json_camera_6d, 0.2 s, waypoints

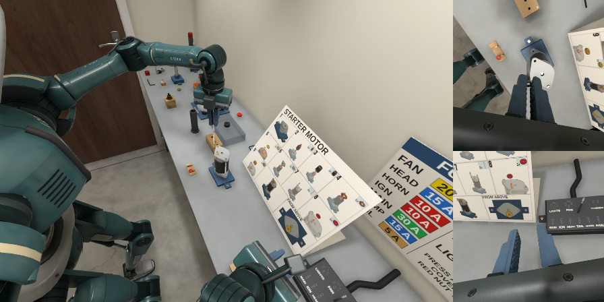R 126 239 438, 61 14 78, 58 60 -55, 24. L -44 -100 691, -3 69 72, 96 21 -17, 7. Base. Camera 673, 3 -70 -71
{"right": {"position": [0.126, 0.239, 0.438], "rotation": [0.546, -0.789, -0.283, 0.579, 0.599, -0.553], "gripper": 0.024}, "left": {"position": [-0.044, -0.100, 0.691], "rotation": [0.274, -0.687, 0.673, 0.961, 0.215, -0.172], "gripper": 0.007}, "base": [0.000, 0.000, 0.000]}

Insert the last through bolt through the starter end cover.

{"right": {"position": [0.126, 0.239, 0.438], "rotation": [0.545, -0.789, -0.283, 0.580, 0.599, -0.553], "gripper": 0.024}, "left": {"position": [-0.040, -0.098, 0.692], "rotation": [0.277, -0.686, 0.673, 0.961, 0.216, -0.174], "gripper": 0.000}, "base": [0.000, 0.000, 0.000]}
